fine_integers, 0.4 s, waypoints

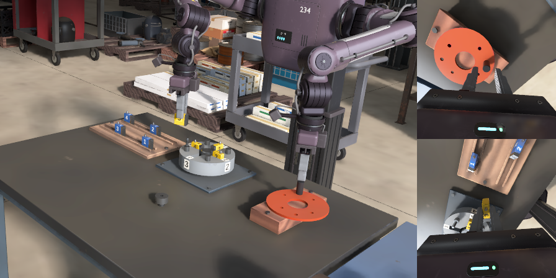R 512 -121 134, 0 0 -100, -92 -39 0, 13. L 533 315 101, 0 0 -100, -88 -47 0, 34. Base. Camera 1679 924 660, -73 -58 -36, -65 76 8
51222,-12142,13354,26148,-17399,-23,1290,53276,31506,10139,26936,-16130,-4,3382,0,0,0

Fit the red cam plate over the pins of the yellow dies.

55380,-4085,13825,29887,-9717,63,0,53271,31529,10127,26937,-16137,-4,3382,8,-7,-3
